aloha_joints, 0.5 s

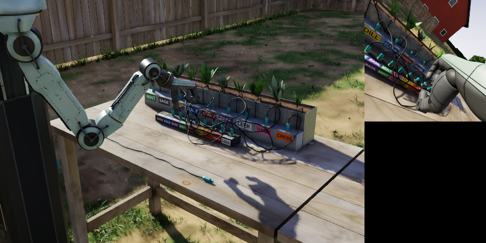R joints -62 20 119 9 -88 -18, 321 548 160, 18 20 -96, 14 96 23, 22, tips 22 28 129, 23 85 131, 8 53 89, -14 49 80. Torso joints 640. Base. Camera 1410 -623 760, -64 66 -38, 73 69 -3
[-1.081, 0.350, 2.069, 0.153, -1.543, -0.317, 0.19, 0.022, 0.028, 0.129, 0.023, 0.085, 0.131, 0.008, 0.053, 0.089, -0.014, 0.049, 0.080, 0.640, 0.000, 0.000, 0.000]

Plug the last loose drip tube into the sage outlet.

[-0.994, 0.334, 2.088, -0.228, -1.709, 0.433, 0.19, 0.023, 0.028, 0.129, 0.022, 0.085, 0.131, 0.008, 0.053, 0.089, -0.014, 0.049, 0.080, 0.640, 0.000, 0.000, 0.000]
